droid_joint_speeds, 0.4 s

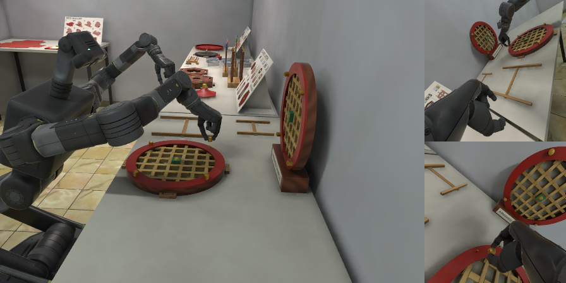R joints 130 14 -91 86 70 -83 73, 640 19 85, 5 0 -100, 100 0 5, 5, tips 15 31 124, 17 57 126, 7 45 63, -10 43 56, -22 42 51. L joints 123 100 -63 99 122 -90 -31, 402 474 154, 13 -11 -99, -75 64 -17, 27, tips 15 -18 124, 15 -76 125, 6 -44 74, -10 -40 66, -22 -39 60. Torso joints 72. Base. Camera 668 -1014 547, -2 91 -42, 100 4 4

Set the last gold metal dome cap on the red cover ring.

[-0.07, -0.10, -0.06, -0.03, -0.07, 0.05, 0.10, 1.00, 0.000, 0.000, 0.000, 0.000, 0.000, 0.000, 0.000, 0.000, 0.000, 0.000, 0.000, 0.000, 0.000, 0.000, 0.000, 0.00, 0.00, 0.00, 0.00, 0.00, 0.01, 0.00, 0.72, 0.000, 0.000, 0.000, 0.000, 0.000, 0.000, 0.000, 0.000, 0.000, 0.000, 0.000, 0.000, 0.000, 0.000, 0.000, 0.001, 0.000, 0.000, 0.000]
